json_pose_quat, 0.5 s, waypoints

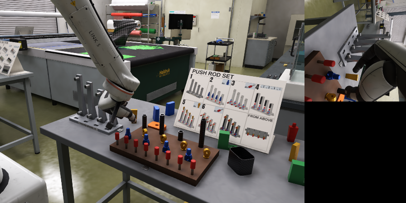R 601 8 95, 72 -2 -70, 2 100 -1, 25, tips 21 34 177, 22 99 178, 9 62 106, -14 57 94, -30 55 85. Base. Camera -54 -539 462, 79 51 -33, 55 -83 2
{"arm": {"position": [0.601, 0.008, 0.095], "rotation": [0.390, 0.005, 0.921, -0.008], "gripper": 0.025, "thumb": [0.021, 0.034, 0.177], "index": [0.022, 0.099, 0.178], "middle": [0.009, 0.062, 0.106], "ring": [-0.014, 0.057, 0.094], "little": [-0.030, 0.055, 0.085]}, "base": [0.000, 0.000, 0.000]}

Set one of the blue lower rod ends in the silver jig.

{"arm": {"position": [0.600, 0.007, 0.090], "rotation": [0.389, -0.005, 0.921, 0.000], "middle": [0.009, 0.061, 0.105], "ring": [-0.014, 0.056, 0.094], "little": [-0.030, 0.056, 0.084]}, "base": [0.000, 0.000, -0.001]}
